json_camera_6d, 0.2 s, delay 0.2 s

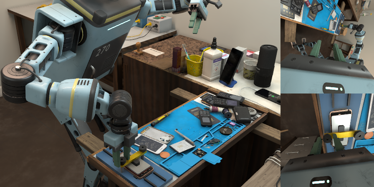R -60 216 1095, 0 88 48, 62 -37 69, 37. L 238 -291 1489, -29 92 -26, -47 -37 -80, 41. Base. Camera 1535, 0 -88 -47
{"right": {"position": [-0.060, 0.216, 1.095], "rotation": [-0.781, -0.300, 0.548, 0.625, -0.373, 0.686], "gripper": 0.037}, "left": {"position": [0.238, -0.291, 1.489], "rotation": [0.833, 0.108, -0.542, -0.473, -0.371, -0.800], "gripper": 0.041}, "base": [0.000, 0.000, 0.000]}

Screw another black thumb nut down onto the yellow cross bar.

{"right": {"position": [-0.060, 0.216, 1.094], "rotation": [-0.833, -0.266, 0.486, 0.554, -0.397, 0.732], "gripper": 0.024}, "left": {"position": [0.238, -0.291, 1.489], "rotation": [0.833, 0.108, -0.542, -0.472, -0.370, -0.800], "gripper": 0.041}, "base": [0.000, 0.000, 0.000]}
